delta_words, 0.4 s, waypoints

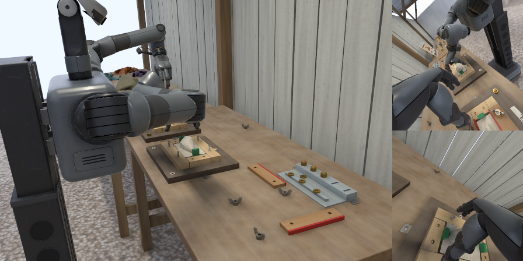R -81 428 1308, 2 100 -2, 99 -1 12, 96, tips 16 -13 122, 29 106 124, 6 106 124, -13 40 67. L -173 300 1561, 1 100 0, -36 0 93, 71, tips 16 -3 123, 27 -90 125, 6 -90 125, -13 -40 66. Base. Camera 542, -2 32 95, 100 6 0

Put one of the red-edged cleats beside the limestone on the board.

R right 2 up 2 near 2 close 5t500507502i499493501m500491500r500500499 L right 0 open 1t500500500i500500500m500501500r500500500 B500500500
